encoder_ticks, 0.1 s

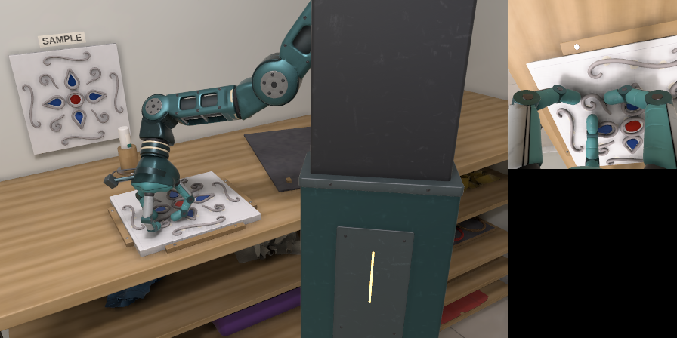R joints -91 28 53 40 -84 84, 2 444 20, 0 0 -100, 100 2 0, 39, tips 0 -28 136, 24 14 136, -24 14 137. Torso joints 794. Base. Camera -808 30 538, 89 22 -41, 22 -97 -4
1013,2370,2651,2505,1096,3006,39,0,-28,136,24,14,136,-24,14,137,794,0,0,2048

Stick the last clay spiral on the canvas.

1012,2364,2684,2504,1076,3023,39,0,-27,136,24,13,136,-24,14,137,794,0,0,2048
